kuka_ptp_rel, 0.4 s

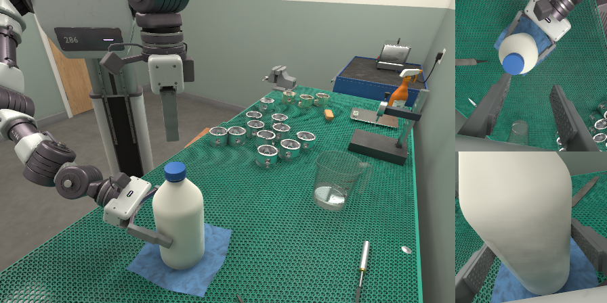R joints 46 1 -64 50 -19 8 -145, 636 201 864, 40 86 -31, 91 -42 0, 104. L joints 117 20 -125 73 -72 30 -129, 605 210 1074, 1 0 -100, -100 -1 -1, 56. Torso joints 772. Camera 1033 206 1294, -82 22 -54, 24 97 3

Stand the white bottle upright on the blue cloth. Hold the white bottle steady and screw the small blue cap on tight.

R: PTP_REL {A1 -5.04, A2 12.84, A3 4.53, A4 21.05, A5 -3.94, A6 -6.86, A7 2.91}
L: PTP_REL {A1 2.68, A2 3.32, A3 2.38, A4 7.65, A5 -1.57, A6 -1.26, A7 3.76}
SET_torso({t1 -0.8})
